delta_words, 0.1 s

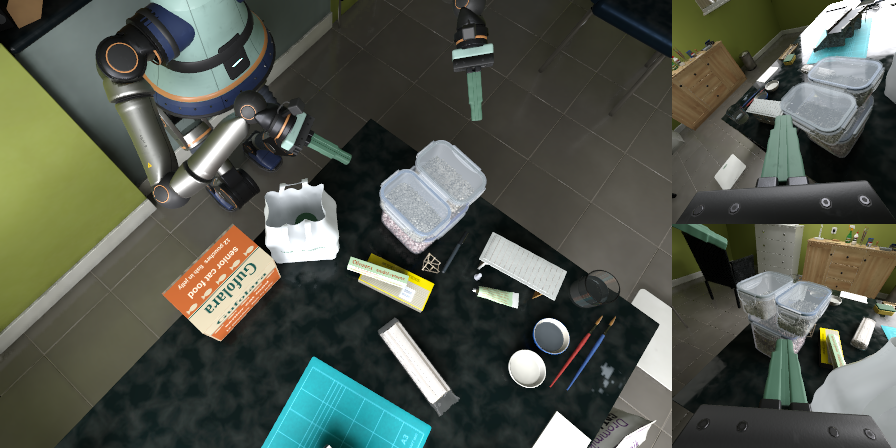R 32 873 483, 87 40 -29, -32 2 -95, 0. L 312 807 553, 11 44 -89, -96 29 2, 0. Camera 1841, 1 94 35, 100 -1 0

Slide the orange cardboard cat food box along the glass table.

R right 33 down 13 away 5 tipnear 1 cw 1 tipright 2 L right 11 down 9 near 5 tipnear 5 ccw 4 tipleft 6 open 1
